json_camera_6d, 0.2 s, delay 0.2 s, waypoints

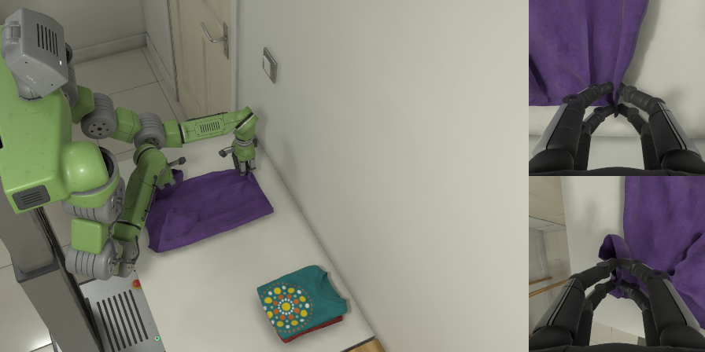R -330 5 1947, 3 21 98, 38 90 -21, 0, tips 18 -5 148, 18 8 148, -18 8 148, -18 -8 148. L -76 -28 2064, -4 60 80, -43 -73 53, 0, tips 18 4 147, 18 -11 147, -18 -8 147, -18 7 148. Base. Camera 1658, 5 -61 -79
{"right": {"position": [-0.330, 0.005, 1.947], "rotation": [0.925, -0.376, 0.054, 0.379, 0.902, -0.207], "gripper": 0.000, "thumb": [0.018, -0.005, 0.148], "index": [0.018, 0.008, 0.148], "middle": [-0.018, 0.008, 0.148], "ring": [-0.018, -0.008, 0.148]}, "left": {"position": [-0.076, -0.028, 2.064], "rotation": [-0.902, 0.318, -0.291, -0.429, -0.730, 0.532], "gripper": 0.000, "thumb": [0.018, 0.004, 0.147], "index": [0.018, -0.011, 0.147], "middle": [-0.018, -0.008, 0.147], "ring": [-0.018, 0.007, 0.148]}, "base": [0.000, 0.000, 0.000]}

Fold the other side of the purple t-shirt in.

{"right": {"position": [-0.321, 0.016, 1.930], "rotation": [0.922, -0.378, 0.084, 0.387, 0.887, -0.253], "gripper": 0.000, "thumb": [0.018, 0.028, 0.125], "index": [0.018, -0.036, 0.115], "middle": [-0.018, -0.035, 0.115], "ring": [-0.018, 0.036, 0.115]}, "left": {"position": [-0.071, -0.025, 2.055], "rotation": [-0.902, 0.320, -0.290, -0.430, -0.727, 0.535], "gripper": 0.001, "thumb": [0.018, -0.027, 0.126], "index": [0.018, 0.033, 0.116], "middle": [-0.018, 0.033, 0.116], "ring": [-0.018, -0.035, 0.115]}, "base": [0.000, 0.000, 0.000]}
